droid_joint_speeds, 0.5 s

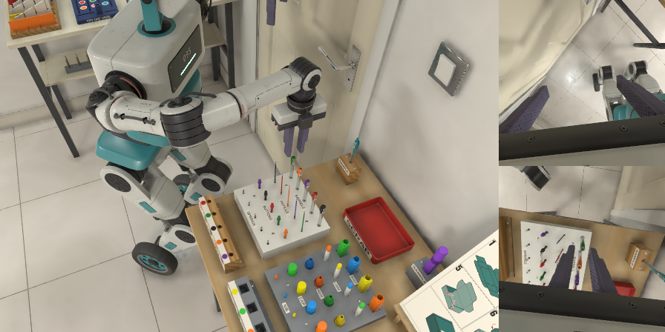R joints 118 22 -110 84 -64 85 -74, 492 -98 128, 0 -1 -100, 75 66 0, 27. L joints -8 125 43 110 -45 103 -139, 316 306 285, 0 0 -100, 0 -100 0, 128. Torso joints 271. Base. Camera 618 -839 988, -20 59 -78, 95 33 0

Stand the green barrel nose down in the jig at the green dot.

[-0.05, 0.01, -0.02, 0.03, -0.04, -0.05, 0.02, 0.79, 0.00, 0.00, 0.00, 0.00, 0.00, 0.00, 0.00, 0.00, 0.000, 0.000, 0.000, 0.000]
